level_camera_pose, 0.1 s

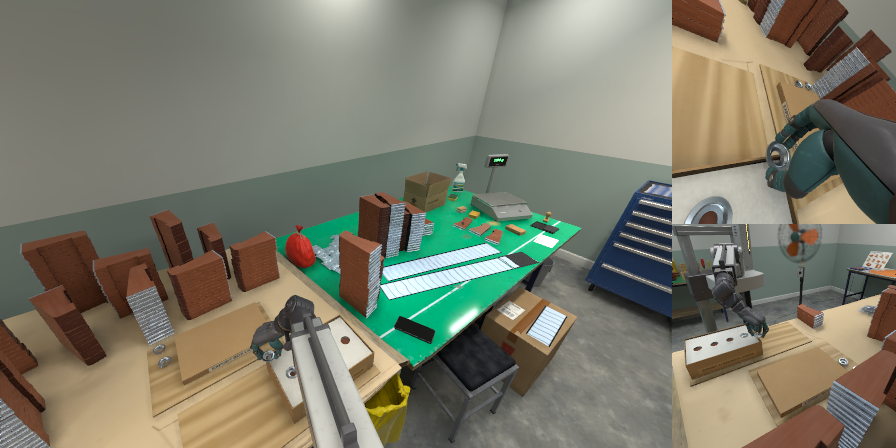R -224 787 559, -3 100 0, -100 -3 7, 36, tips 15 19 122, 24 69 123, 6 70 123, -8 29 64, -17 31 56. Base. Camera 904, 0 48 88, 100 0 0
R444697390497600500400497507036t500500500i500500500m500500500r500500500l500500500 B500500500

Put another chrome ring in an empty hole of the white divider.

R459697390498600500400498504021t501513497i500494499m500494498l500500501
